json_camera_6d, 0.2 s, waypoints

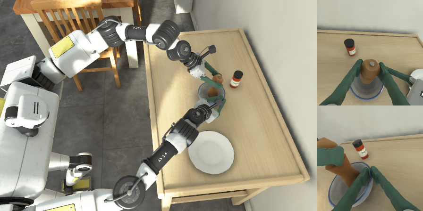R 292 -25 1063, 65 -34 68, 63 74 -23, 4. L 264 -111 1015, 75 41 53, -8 84 -54, 41. Camera 1796, -1 -54 -84
{"right": {"position": [0.292, -0.025, 1.063], "rotation": [0.431, -0.576, -0.694, 0.627, 0.745, -0.230], "gripper": 0.004}, "left": {"position": [0.264, -0.111, 1.015], "rotation": [0.662, -0.357, -0.659, -0.081, 0.840, -0.537], "gripper": 0.041}}

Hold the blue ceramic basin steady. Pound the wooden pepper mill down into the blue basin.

{"right": {"position": [0.291, -0.025, 1.063], "rotation": [0.429, -0.579, -0.694, 0.627, 0.743, -0.233], "gripper": 0.000}, "left": {"position": [0.263, -0.123, 0.995], "rotation": [0.663, -0.357, -0.658, -0.080, 0.840, -0.536], "gripper": 0.025}}
